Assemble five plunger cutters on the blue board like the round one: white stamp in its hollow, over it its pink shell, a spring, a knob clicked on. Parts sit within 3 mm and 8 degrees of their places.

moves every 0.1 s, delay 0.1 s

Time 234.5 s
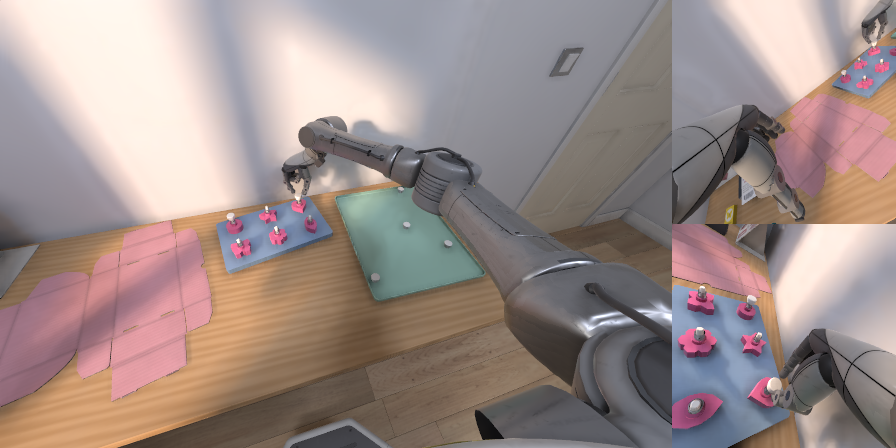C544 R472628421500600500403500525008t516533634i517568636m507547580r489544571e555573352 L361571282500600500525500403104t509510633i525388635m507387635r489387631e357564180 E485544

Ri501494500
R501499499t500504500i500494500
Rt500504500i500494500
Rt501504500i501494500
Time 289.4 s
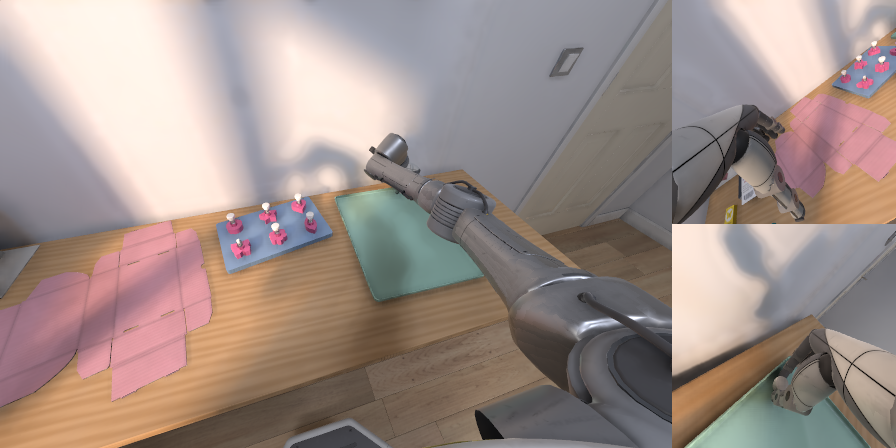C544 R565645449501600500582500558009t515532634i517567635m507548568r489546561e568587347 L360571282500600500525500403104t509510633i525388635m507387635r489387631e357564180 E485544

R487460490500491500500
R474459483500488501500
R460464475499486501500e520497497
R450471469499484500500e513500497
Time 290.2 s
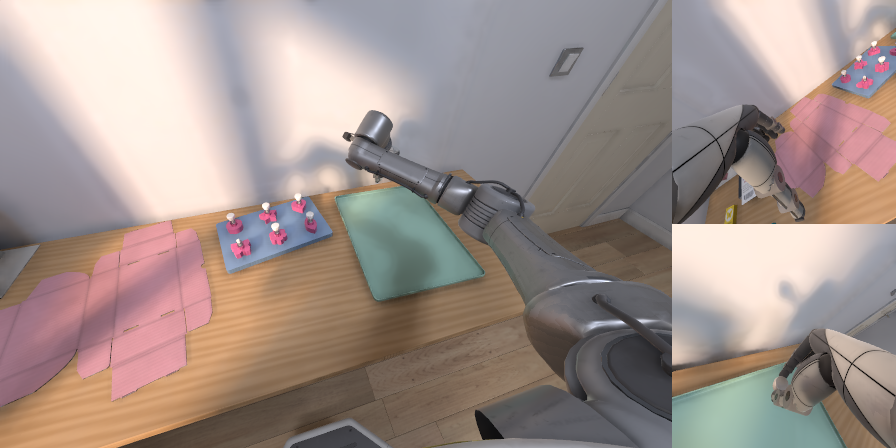C544 R534622431501600501555499584009t515532634i517567635m507548568r489546561e580588345 L360571282500600500525500403104t509510633i525388635m507387635r489387631e357564180 E485544

R441497464499484500500e483508501
R440499464499484501500e480508501
R441499465499484501500e477507502
R440500464499484501500e474505502
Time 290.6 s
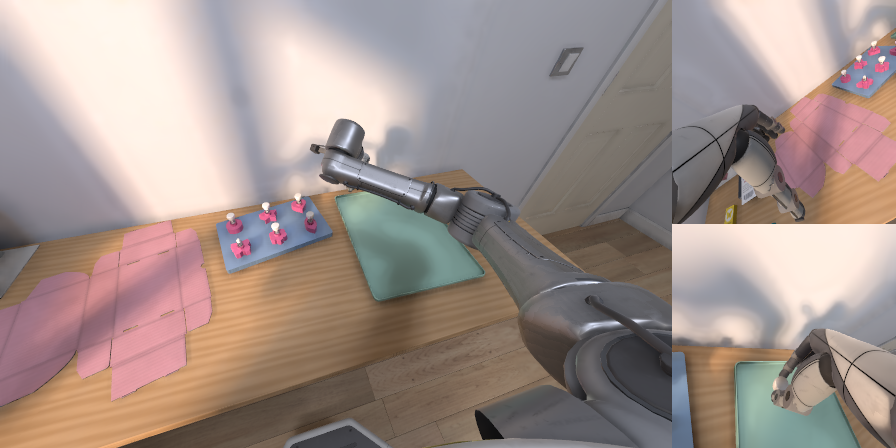C544 R509621417501600501535499594009t515532634i517567635m507548568r489546561e573591345 L360571282500600500525500403104t509510633i525388635m507387635r489387631e357564180 E485544

R441500464499484500500
R442499465499484500500
R442499465499484501500
R442499465500484501500e467501501
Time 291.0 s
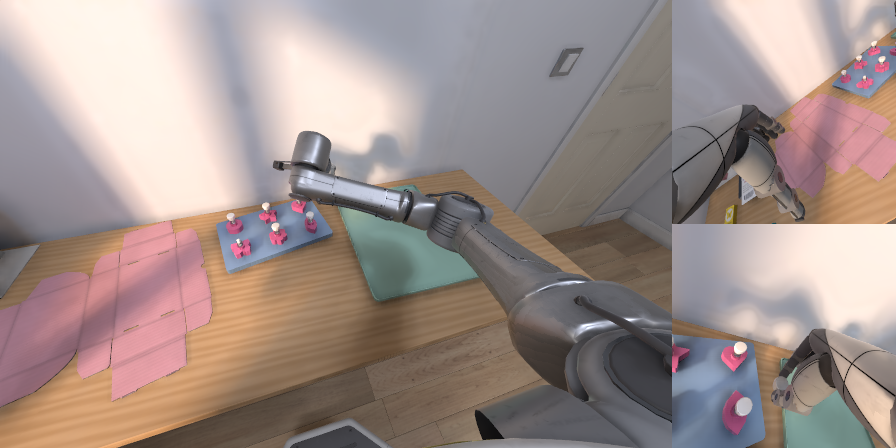C544 R485621402501600500513500599009t515532634i517567635m507548568r489546561e560593345 L360571282500600500525500403104t509510633i525388635m507387635r489387631e357564181 E485544

R443500465500484501500e466499500
R443500465500484501500e464500498
R443501465500484501500e462499497
R445503466500485500500e462498496
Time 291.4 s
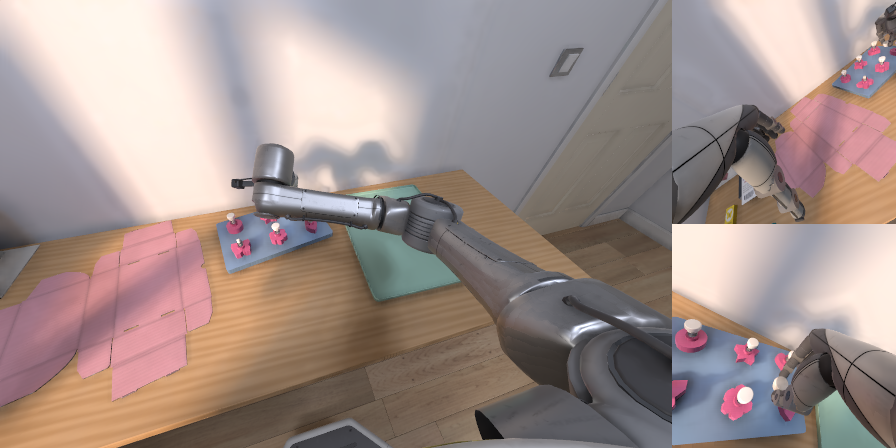C544 R460622388501600501489500599009t515532634i517567635m507548568r489546561e546593345 L361571282500600500525500403104t509510633i525388635m507387635r489387631e357564181 E485544

R449504469500486500500
R457506473499488501500
R466508478499490501500
R476510485500493501500
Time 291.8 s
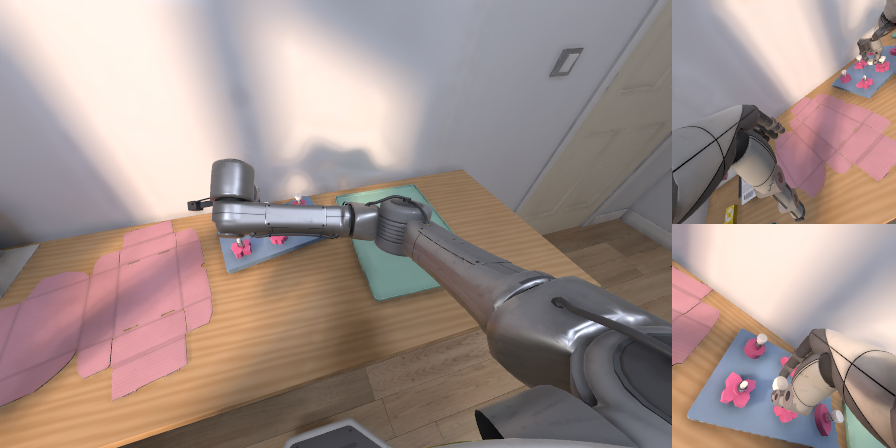C544 R438625375501600500469500595009t515532634i517567635m507548568r489546561e533593342 L361571282500600500525500403104t509510633i525388635m507387635r489387631e358563181 E485544

R487511491
R495508496500499501500
R500503498
R501500499
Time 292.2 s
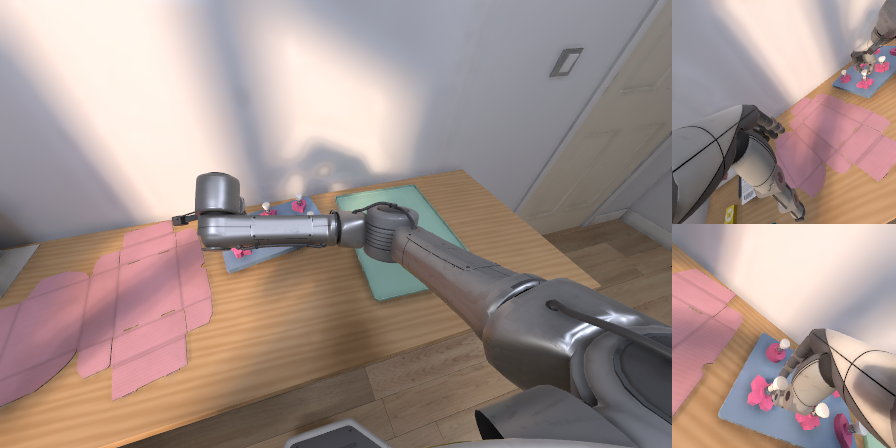C544 R434628373501600500466500594009t515532634i517567635m507548568r489546561e530594341 L361571282500600500525500403104t509510633i525388635m507387635r489387631e358563181 E485544

hold
hold
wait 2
R502498501
hold
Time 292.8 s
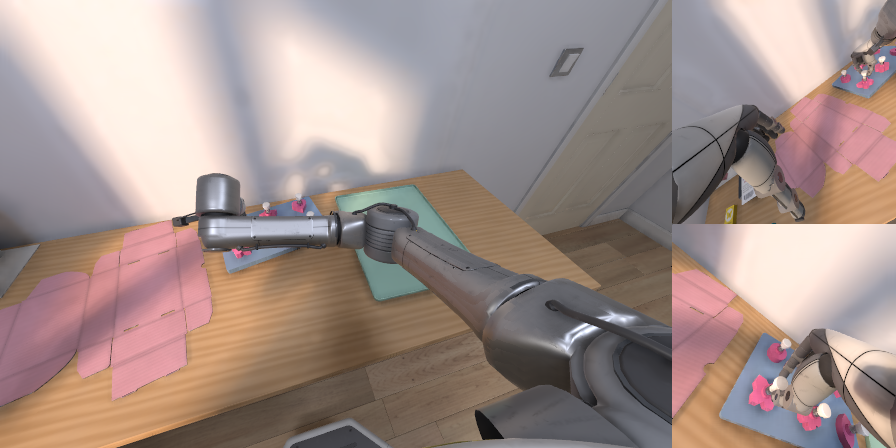C544 R434628373500600500466500594009t515532634i517567635m507548568r489546561e531594341 L361571282500600500525500403104t509510633i525388635m507387635r489387631e358563181 E485544

hold
hold
R501502500
R501504501
R501506500
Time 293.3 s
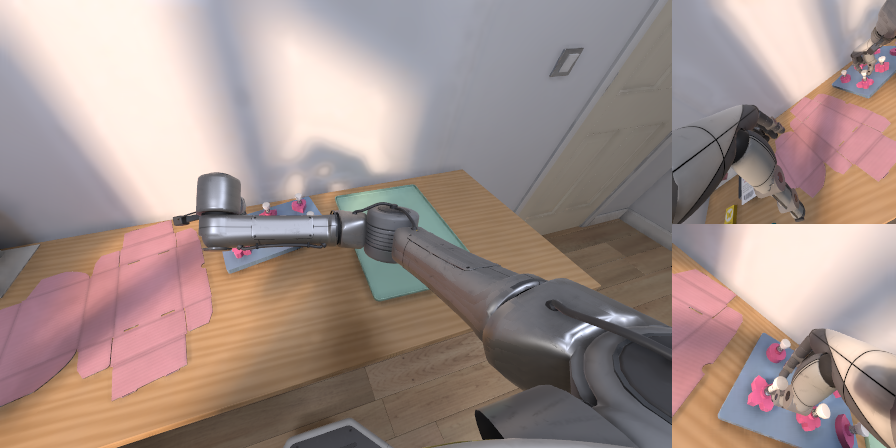C544 R434629374500600500466500594009t515532634i517567635m507548568r489546561e531595341 L361571282500600500525500403104t509510633i525388635m507387635r489387631e358563181 E485544

R501505500t501509497m500501499r500501499
R501504499
R501503499
hold
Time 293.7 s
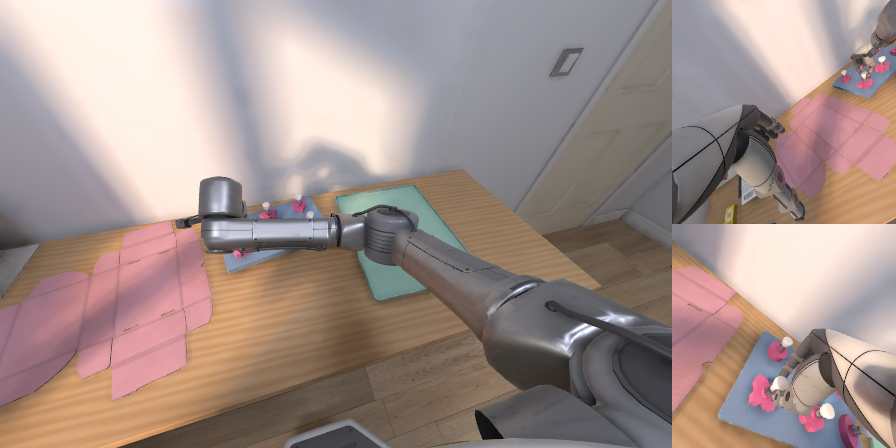C544 R434631374500600500466500594009t516532633i517567635m507549567r489547560e531596340 L361571282500600500525500403104t509510633i525388635m507387635r489387631e357563181 E485544

Rt500508498
hold
hold
R501497499
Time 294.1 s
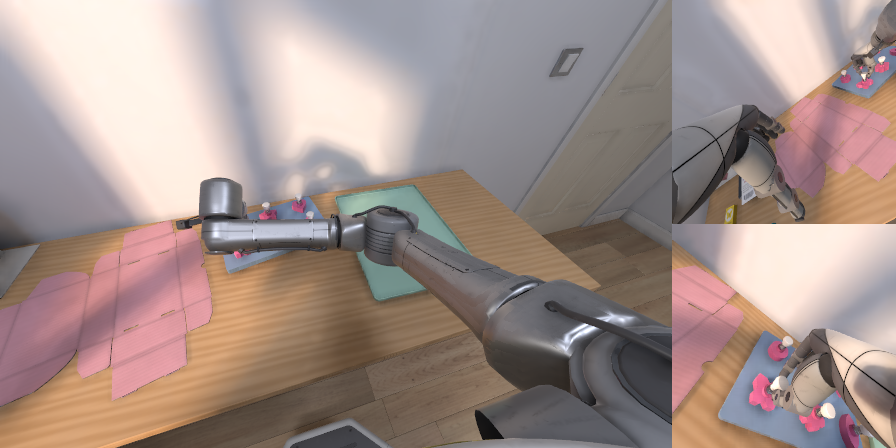C544 R434631374500600500466500594009t516533633i516568635m507549567r489547560e531596340 L361571282500600500525500403104t509510633i525388635m507387635r489387631e357563181 E485544

R501494499e499493503
R501492499e499493503
R501491499
hold
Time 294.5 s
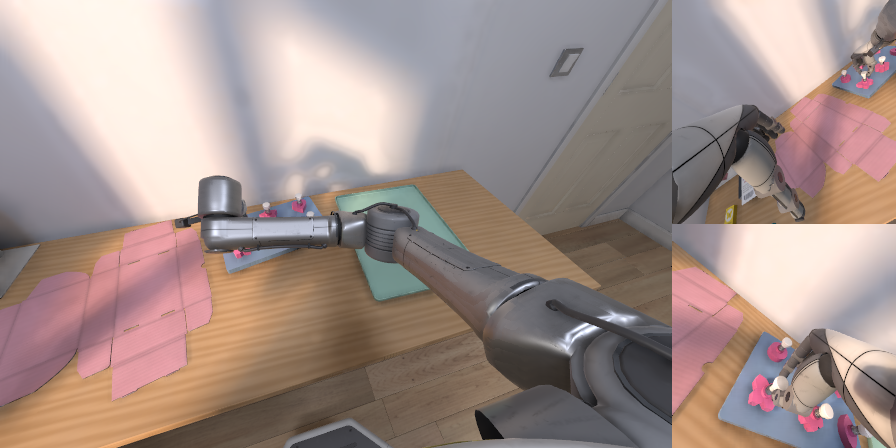C544 R434629373500600500466500594009t516532633i516567635m507549567r489547560e531594341 L361571282500600500525500403104t509510633i525388635m507387635r489387631e358563181 E485544

hold
R501499500
hold
hold
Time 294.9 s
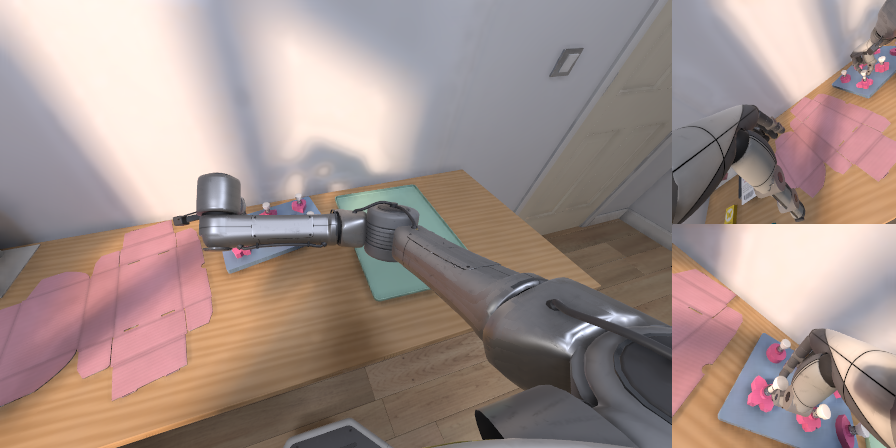C544 R434628374500600500466500594009t516532633i516567635m507549567r489547560e531594341 L361571282500600500525500403104t509510633i525388635m507387635r489387631e358563181 E485544

hold
R501502499
R501505499
R501506499
R501505499
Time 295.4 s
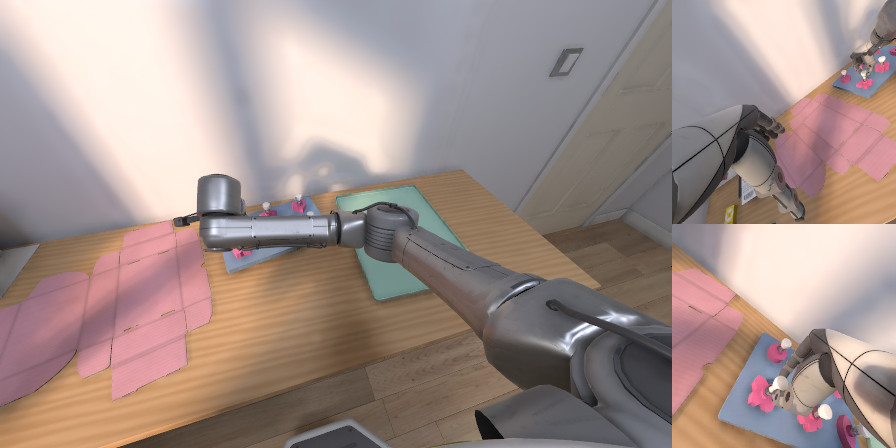C544 R434630374500600500466500594009t516532633i516567635m507549567r489547560e531595341 L361571282500600500525500403104t509510633i525388635m507387635r489387631e358563181 E485544

R501504499
R501503499
hold
Rt500508499
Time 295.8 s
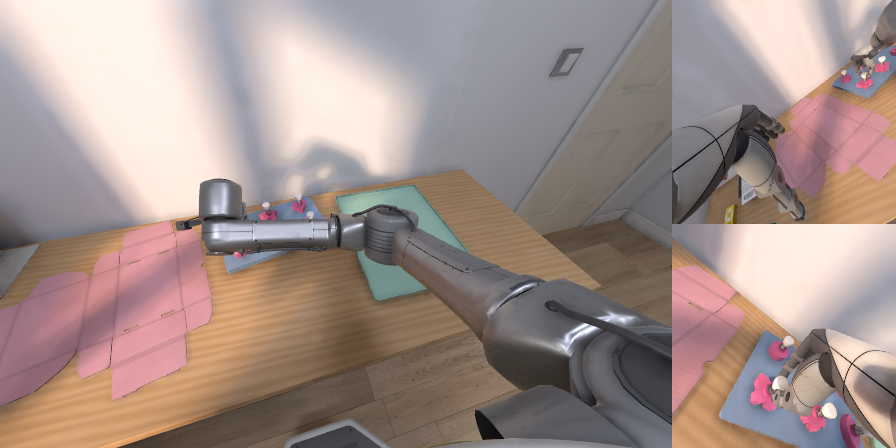C544 R434632373500600500466500594009t516532633i516567635m507549567r489547560e531595340 L361571282500600500525500403104t509510633i525388635m507387635r489387631e358563181 E485544

hold
hold
R501500499t500504499i500496499
Rt500500499i500499500
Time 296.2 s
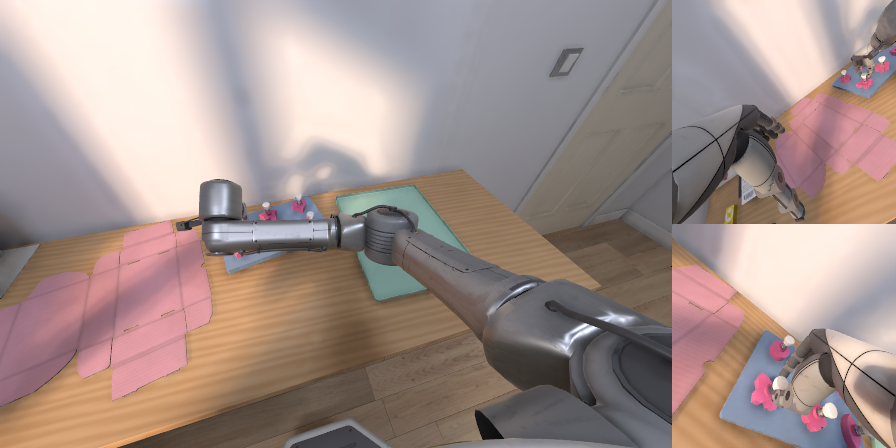C544 R434632373500600500466500594009t516532634i516568635m507549567r489547560e531596340 L361571282500600500525500403104t509510633i525388635m507387635r489387631e358563181 E485544

R501501499t500499500i500501500
hold
Rt500499500i500501500
R501499500i500501500
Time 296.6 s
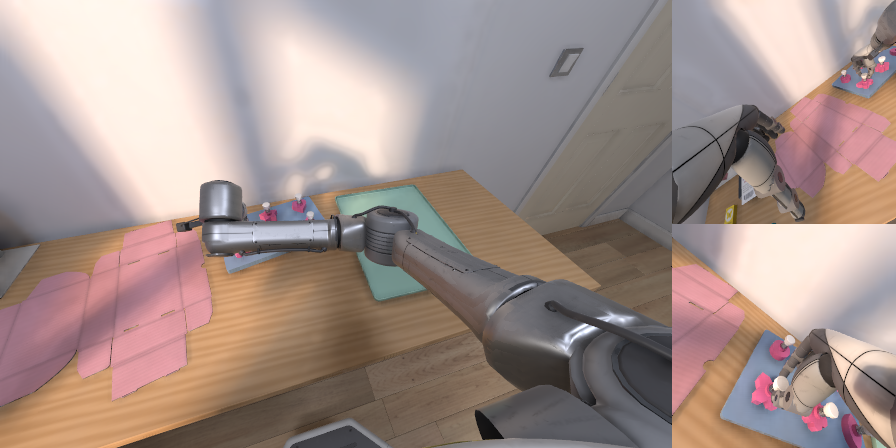C544 R434633373500600500466500594012t515530634i516569635m507549567r489547560e531596340 L361571282500600500525500403104t509510633i525388635m507387635r489387631e357563181 E485544

R501497500t500497500i500503500
R501494499
R502489499t500499500i500503500m500499504r500499503
R503486500m500498507r500497506
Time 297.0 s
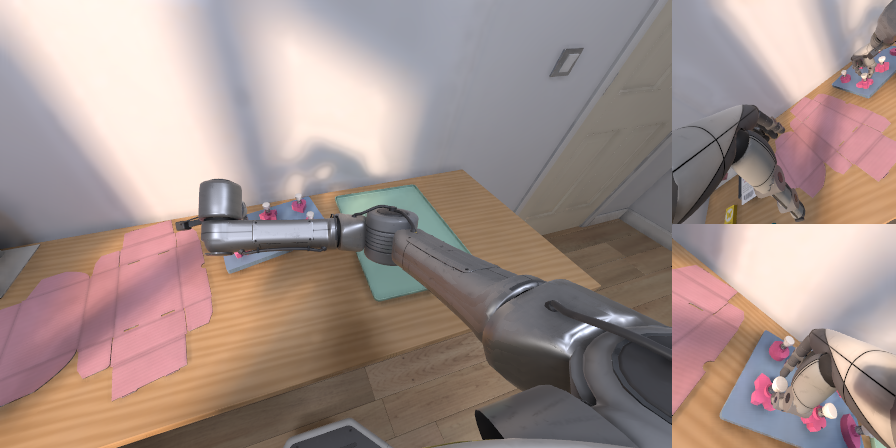C544 R434631373500600500466500594016t515528634i516572635m507548568r489546560e531595341 L361571282500600500525500403104t509510633i525388635m507387635r489387631e358563181 E485544

R502489501m499499509r500498508
R502495500m499500504r500498507
Rm500500502r500500505
Rm500500502
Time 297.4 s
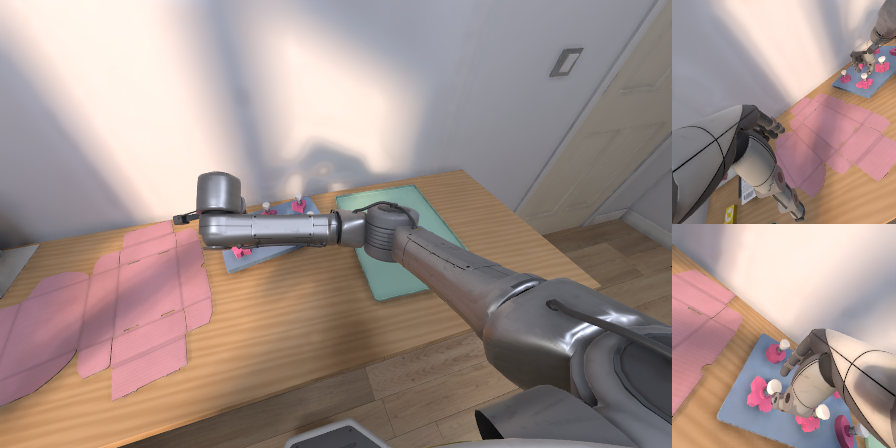C544 R434628374500600500466500594015t515528634i517574636m507547576r489544570e531594341 L361571282500600500525500403104t509510633i525388635m507387635r489387631e358563181 E485544

Rt500501500i500498500m500500505r500500502
Rt501504500i500495500
Ri500495500
Rt501504500i500494500
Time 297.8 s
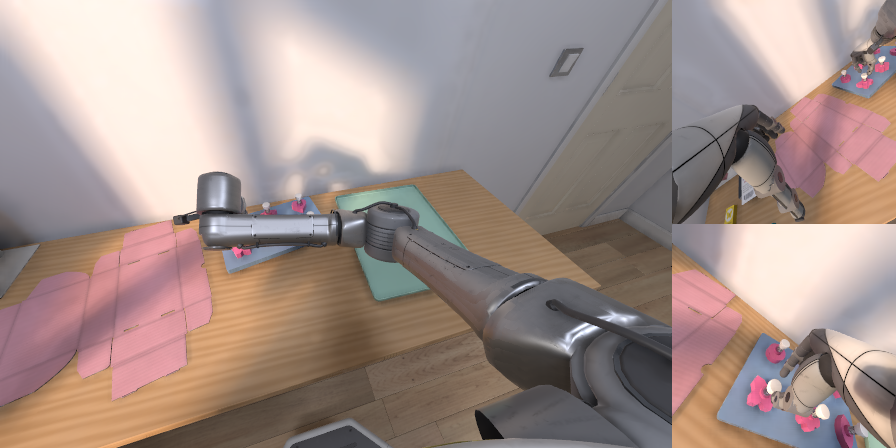C544 R434628374500600500466500594010t515531634i517570636m507547580r489543571e531594341 L361571282500600500525500403104t509510633i525388635m507387635r489387631e358563181 E485544

Rt500503500i500494500
Rt500503501i500494500
Rt501503501i501494500
Rt501504500i501494500
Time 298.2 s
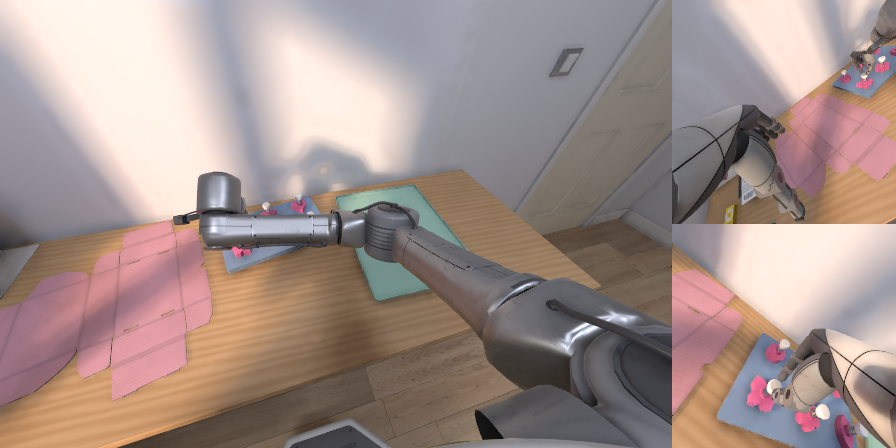C544 R434628374500600500466500594002t516536635i517562636m507547580r489543571e531594341 L361571282500600500525500403104t509510633i525388635m507387635r489387631e358563181 E485544

Rt501506500i501494500
Rt501506500i501494500
Rt501505500i500496499
Rt501506500
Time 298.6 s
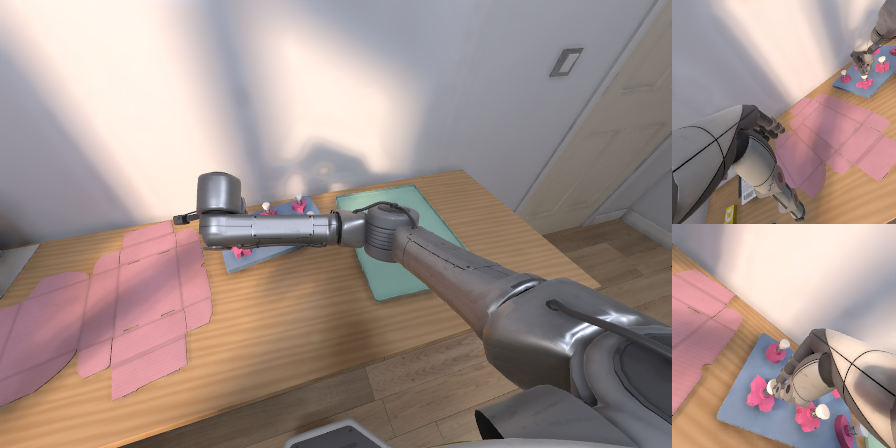C544 R434628374500600500466500594000t517541635i518555636m507547580r489543571e531594341 L361571282500600500525500403104t509510633i525388635m507387635r489387631e358563181 E485544

Rt500505499i500497499
R501502499t501504499i500501500m500500499r500500499
R501505499
R501508500
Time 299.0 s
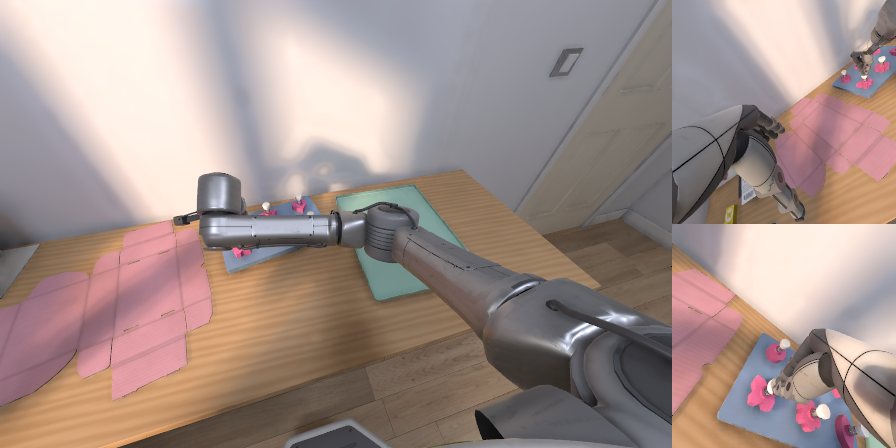C544 R434629374500600500466500594000t517541635i518554635m507547580r489543571e531594341 L361571282500600500525500403104t509510633i525388635m507387635r489387631e357563181 E485544

R501512500t501504499
R501515499t501505499i500501500m500500501r500500501
R502517499
Ri500501500
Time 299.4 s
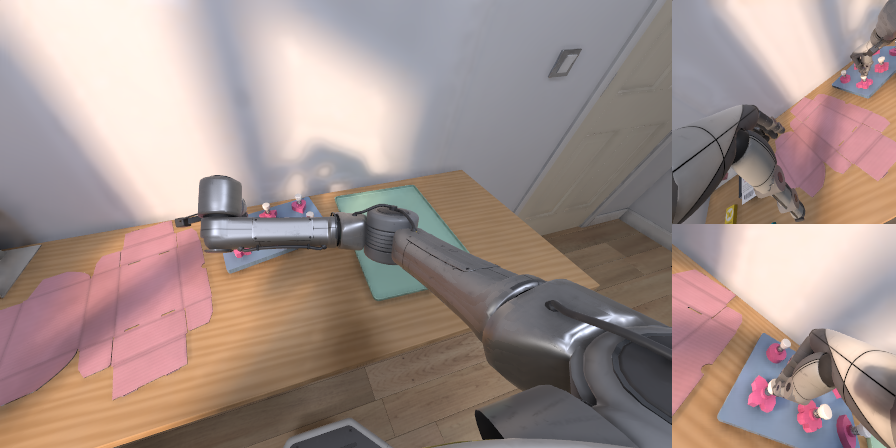C544 R433629375499600501466499594000t517541635i518553635m507547580r489543571e530595342 L360571282500600500525500403104t509510633i525388635m507387635r489387631e357563182 E485544

R502516500
R501510500
R501503500
R501498499e500495502
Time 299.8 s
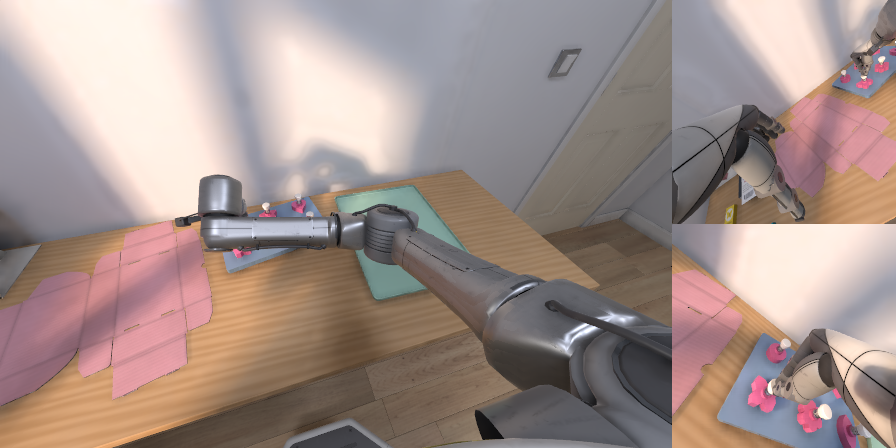C544 R434629375500600500466500594000t517541635i518553635m507547580r489543572e530595341 L360571282500600500525500403104t509510633i525388635m507387635r489387631e357563182 E485544

R502495499t501504499i500502501
R502494499
hold
Rt501513496i501490496m500500497r500500497
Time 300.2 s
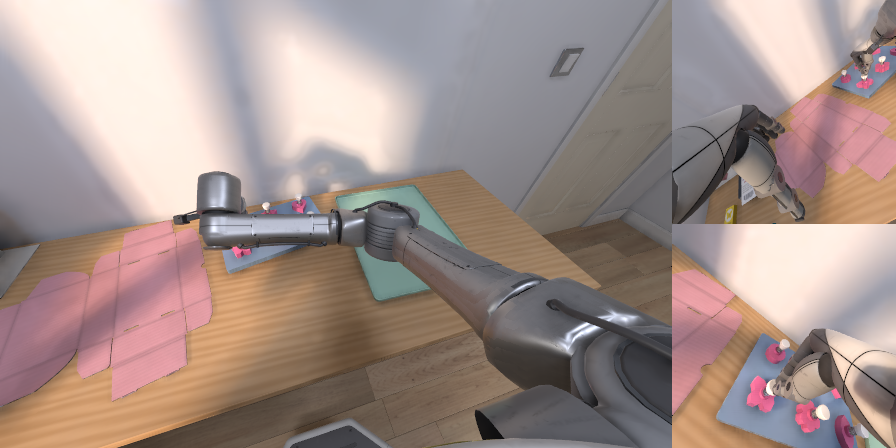C544 R434628374500600500466500594000t517542635i518556636m507547580r489543572e531593341 L361571282500600500525500403104t509510633i525388635m507387635r489387631e358563181 E485544

Rt502514496i502488496m500500496
Rt500505499i500498500r500500497
Rt501503499i500501500m500500498r500501498
Rm500500501r500500501
